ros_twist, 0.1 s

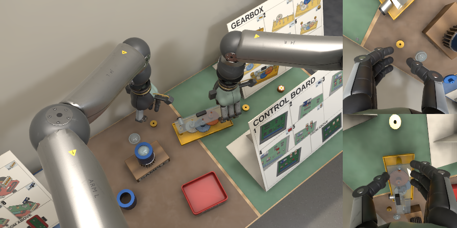R 583 -76 75, -4 0 -100, -99 -12 4, 42, tips 0 -31 144, 23 29 146, 0 30 147, -23 30 147. L 631 175 95, 0 0 -100, -81 59 0, 27, tips 0 23 145, 23 -21 146, 0 -21 146, -23 -22 146. Base. Camera 157 172 961, 45 -7 -89, -25 -97 -5

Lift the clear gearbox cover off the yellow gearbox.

right_twist: {linear: {x: 0.001, y: -0.002, z: 0.038}, angular: {x: 0.00, y: 0.00, z: 0.00}}
right_gripper: {position: 0.028}
right_thumb: {thumb_x: 0.000, thumb_y: 0.000, thumb_z: 0.000}
right_index: {index_x: 0.000, index_y: 0.000, index_z: 0.000}
right_middle: {middle_x: 0.000, middle_y: 0.000, middle_z: 0.000}
right_ring: {ring_x: 0.000, ring_y: 0.000, ring_z: 0.000}
left_twist: {linear: {x: 0.000, y: 0.000, z: 0.000}, angular: {x: 0.00, y: 0.00, z: 0.00}}
left_gripper: {position: 0.027}
left_thumb: {thumb_x: 0.000, thumb_y: 0.000, thumb_z: 0.000}
left_index: {index_x: 0.000, index_y: 0.000, index_z: 0.000}
left_middle: {middle_x: 0.000, middle_y: 0.000, middle_z: 0.000}
left_ring: {ring_x: 0.000, ring_y: 0.000, ring_z: 0.000}
cmd_vel: {linear: {x: 0.000, y: 0.000}, angular: {z: 0.00}}
